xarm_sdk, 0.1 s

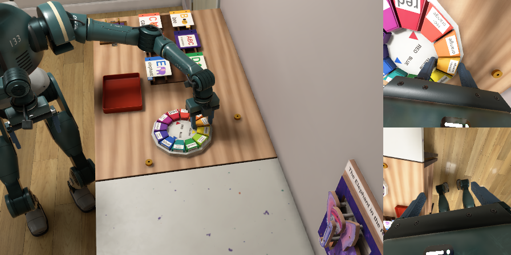R 417 2 227, 0 0 -100, 0 -100 0, 110. L 470 544 29, -2 0 -100, 15 99 0, 56. Base. Camera 1372 -56 1173, -58 36 -73, 53 85 0
right.set_servo_cartesian([416.8, 2.5, 226.7, 180.0, 0.0, -0.1])
right.set_gripper_position(850)
left.set_servo_cartesian([470.3, 544.3, 29.3, -179.7, -0.9, 171.2])
left.set_gripper_position(432)
base.move(0.0, 0.0, 0.0)

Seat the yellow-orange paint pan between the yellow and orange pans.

right.set_servo_cartesian([416.8, 2.4, 227.0, 180.0, 0.0, -0.1])
left.set_servo_cartesian([470.2, 544.3, 30.9, -179.9, -0.9, 171.2])
